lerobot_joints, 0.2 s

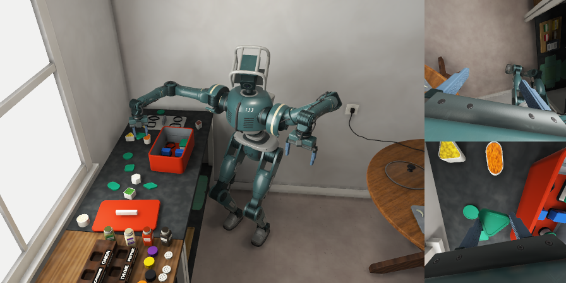R joints 97 80 -93 84 -89 94 -45, 424 -529 147, 0 0 -100, -75 66 0, 59. L joints 6 128 4 91 129 -98 4, 345 468 368, 0 0 -100, 0 -100 0, 110. Torso joints 350. Base. Camera 1560 914 1351, -64 -50 -58, -60 80 -2
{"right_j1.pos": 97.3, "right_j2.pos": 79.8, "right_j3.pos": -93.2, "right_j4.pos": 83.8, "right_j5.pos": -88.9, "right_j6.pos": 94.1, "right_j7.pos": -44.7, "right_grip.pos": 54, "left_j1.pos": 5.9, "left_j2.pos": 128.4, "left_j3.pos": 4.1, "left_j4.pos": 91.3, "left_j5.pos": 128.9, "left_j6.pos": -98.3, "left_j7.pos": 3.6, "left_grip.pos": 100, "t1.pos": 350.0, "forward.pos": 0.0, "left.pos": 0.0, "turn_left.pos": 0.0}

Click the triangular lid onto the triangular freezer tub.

{"right_j1.pos": 96.2, "right_j2.pos": 83.3, "right_j3.pos": -92.1, "right_j4.pos": 76.8, "right_j5.pos": -89.9, "right_j6.pos": 94.1, "right_j7.pos": -43.7, "right_grip.pos": 45, "left_j1.pos": 5.9, "left_j2.pos": 128.4, "left_j3.pos": 4.1, "left_j4.pos": 91.3, "left_j5.pos": 128.9, "left_j6.pos": -98.3, "left_j7.pos": 3.6, "left_grip.pos": 100, "t1.pos": 350.0, "forward.pos": 0.0, "left.pos": 0.0, "turn_left.pos": 0.0}
